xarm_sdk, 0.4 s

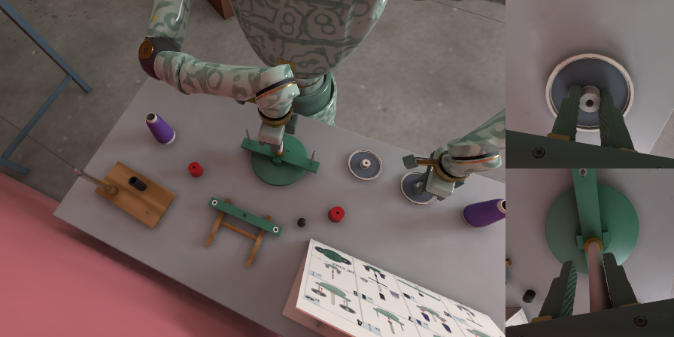R 407 75 131, -2 2 -100, -99 -13 2, 30. L 338 454 18, 0 -1 -100, -100 1 0, 20. Base. Camera 701 192 748, -31 -22 -93, -41 91 -8
right.set_servo_cartesian([406.8, 74.6, 131.0, 179.1, 1.5, -82.7])
right.set_gripper_position(234)
left.set_servo_cartesian([337.6, 453.9, 17.6, -179.8, -0.4, -90.4])
left.set_gripper_position(158)
base.move(0.0, 0.0, 0.0)

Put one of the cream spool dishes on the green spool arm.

right.set_servo_cartesian([406.1, 74.7, 130.5, 179.6, 1.4, -77.2])
left.set_servo_cartesian([337.4, 453.9, 17.5, -179.7, -0.4, -90.4])
left.set_gripper_position(85)
